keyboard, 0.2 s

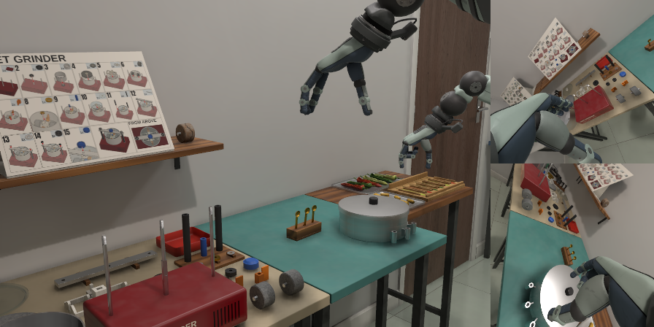R 483 326 1335, 1 100 2, -98 0 22, 41, tips 12 1 104, 13 72 105, 5 37 63, -8 34 55. L 152 93 787, 0 100 0, 88 0 -48, 81, tips 13 10 103, 18 -89 104, 3 -89 105, -11 -90 102. Base. Camera 573, -1 23 97, 100 2 0

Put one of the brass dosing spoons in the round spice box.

R> a41 f11 w18 e5 x14 thumb 0 7 0 index 0 -7 0 L> a1
